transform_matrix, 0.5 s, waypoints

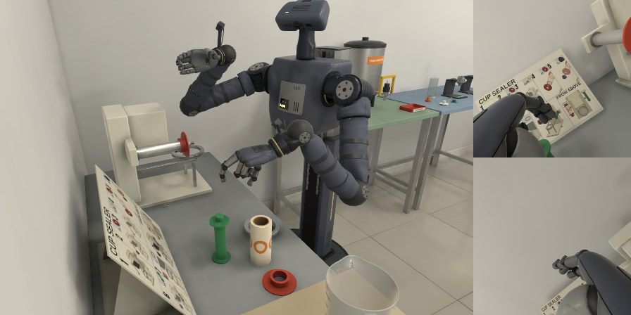R 480 -69 521, 53 85 0, 85 -53 -2, 96, tips 15 -12 123, 21 106 124, 4 106 125, -13 107 122, -28 104 102. L 529 168 206, 29 -29 -91, -87 32 -38, 72, tips 15 -3 124, 23 -90 125, 6 -90 125, -10 -40 66, -21 -39 59. Base. Camera 1046 812 634, -57 -72 -40, -77 63 -2
right matrix: 0.020 0.847 0.532 0.480 -0.007 -0.532 0.847 -0.069 1.000 -0.021 -0.005 0.521; gripper: 0.096; thumb: 0.015 -0.012 0.123; index: 0.021 0.106 0.124; middle: 0.004 0.106 0.125; ring: -0.013 0.107 0.122; little: -0.028 0.104 0.102
left matrix: -0.405 -0.866 0.294 0.529 -0.901 0.321 -0.293 0.168 0.159 -0.383 -0.910 0.206; gripper: 0.072; thumb: 0.015 -0.003 0.124; index: 0.023 -0.090 0.125; middle: 0.006 -0.090 0.125; ring: -0.010 -0.040 0.066; little: -0.021 -0.039 0.059
base: 0.000 0.000 0.000

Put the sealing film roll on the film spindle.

right matrix: 0.020 0.846 0.532 0.481 -0.007 -0.532 0.847 -0.069 1.000 -0.020 -0.005 0.521
left matrix: 0.061 -0.989 0.134 0.542 -0.888 -0.115 -0.444 0.263 0.455 -0.091 -0.886 0.182; index: 0.023 -0.090 0.126; little: -0.021 -0.038 0.059
